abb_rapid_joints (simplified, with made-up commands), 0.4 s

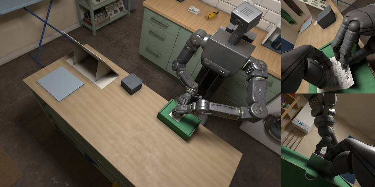R joints 0 14 -47 118 110 49 -99, 474 -12 935, 83 16 -53, 55 -12 83, 0, tips 12 34 104, 21 43 105, 6 43 104, -9 36 47, -18 35 43. L joints 78 29 -89 92 87 -49 -14, 520 -13 926, 1 0 -100, -27 96 0, 25, tips 13 -21 104, 18 -57 105, 4 -58 105, -10 -59 102, -23 -61 92. Torso joints 730. Base. Camera 1199 66 1918, -51 -30 -81, -63 77 12
T_ROB_R: MoveAbsJ [0.2,13.6,-47.5,117.8,109.7,48.6,-99.1], v10, fine, tool0;
T_ROB_R: g_MoveTo 0.0;
T_ROB_R: Set_thumb [11.9,34.3,103.9];
T_ROB_R: Set_index [20.5,42.6,104.8];
T_ROB_R: Set_middle [5.6,43.2,104.2];
T_ROB_R: Set_ring [-8.6,35.9,47.0];
T_ROB_R: Set_little [-18.3,35.2,42.6];
T_ROB_L: MoveAbsJ [77.7,28.5,-88.8,91.7,87.3,-49.1,-14.3], v10, fine, tool0;
T_ROB_L: g_MoveTo 24.7;
T_ROB_L: Set_thumb [13.0,-20.5,103.8];
T_ROB_L: Set_index [17.6,-57.5,104.8];
T_ROB_L: Set_middle [3.6,-58.2,104.6];
T_ROB_L: Set_ring [-10.3,-58.9,101.7];
T_ROB_L: Set_little [-23.0,-61.1,92.0];
Set_torso [730.2];
Set_base [0.0,0.0,0.0];

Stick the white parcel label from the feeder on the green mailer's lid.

T_ROB_R: MoveAbsJ [0.2,13.6,-47.5,118.1,109.9,48.6,-99.4], v10, fine, tool0;
T_ROB_R: Set_thumb [11.8,33.1,103.9];
T_ROB_R: Set_index [20.5,44.8,105.2];
T_ROB_R: Set_middle [6.2,45.5,104.4];
T_ROB_R: Set_ring [-8.9,35.3,46.7];
T_ROB_R: Set_little [-18.0,35.2,42.5];
T_ROB_L: MoveAbsJ [77.4,28.4,-89.1,91.3,87.2,-49.1,-14.4], v10, fine, tool0;
T_ROB_L: g_MoveTo 17.9;
T_ROB_L: Set_thumb [12.9,-28.8,102.8];
T_ROB_L: Set_index [17.5,-54.8,104.6];
T_ROB_L: Set_middle [3.5,-57.5,104.5];
T_ROB_L: Set_little [-22.9,-60.9,92.0];
Set_base [0.0,0.3,0.0];
